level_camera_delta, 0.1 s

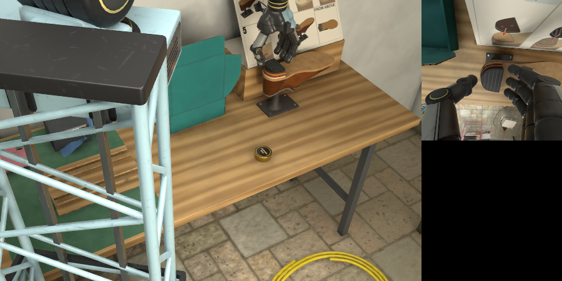R 220 881 1388, 2 100 2, 86 -3 52, 62, tips 0 -43 176, 30 42 178, 0 42 178, -30 41 178. Base. Camera 1095, 1 67 74, 100 -2 0

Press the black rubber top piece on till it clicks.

R501500499500500500488t500507500i500493500m500492500r500493500 B500500500
